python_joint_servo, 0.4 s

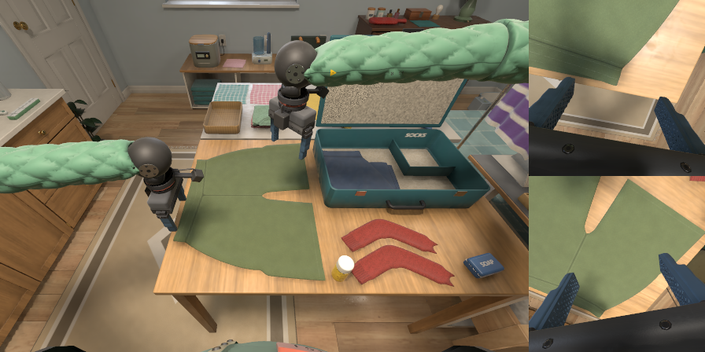R joints 100 39 -99 123 -85 84 -50, 593 -63 1112, 0 0 -100, -73 -68 0, 91. L joints 76 65 -94 139 74 -84 -16, 478 247 965, 0 0 -100, -100 1 -1, 91. Torso joints 747. Base. Head 0 48. Camera 114 3 1510, 68 0 -74, 0 -100 0
right.servo_j([1.740, 0.677, -1.731, 2.142, -1.483, 1.457, -0.870])
right.gripper.move(0.091)
left.servo_j([1.332, 1.126, -1.642, 2.418, 1.291, -1.460, -0.272])
left.gripper.move(0.091)
torso.move(0.747)
base.move(0.000, 0.000, 0.000)
head.move(-0.001, 0.836)

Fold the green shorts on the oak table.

right.servo_j([1.690, 0.728, -1.794, 2.245, -1.579, 1.407, -0.578])
right.gripper.move(0.086)
left.servo_j([1.303, 1.118, -1.658, 2.412, 1.251, -1.442, -0.264])
left.gripper.move(0.086)
torso.move(0.746)
